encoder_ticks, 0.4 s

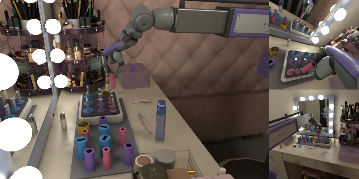R joints -2 93 156 -23 -63 40, 787 -27 182, 0 0 -100, 84 -55 0, 13, tips 15 35 122, 24 63 123, 6 61 123, -8 28 66, -17 31 57. Torso joints 612. Camera 816 745 447, -13 -91 -40, -99 14 0
2027,3104,156,1791,1328,2502,13,15,35,122,24,63,123,6,61,123,-8,28,66,-17,31,57,612

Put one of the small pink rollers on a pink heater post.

2054,3095,162,1799,1349,2479,0,17,52,115,22,55,120,6,52,119,-8,28,64,-16,31,58,612
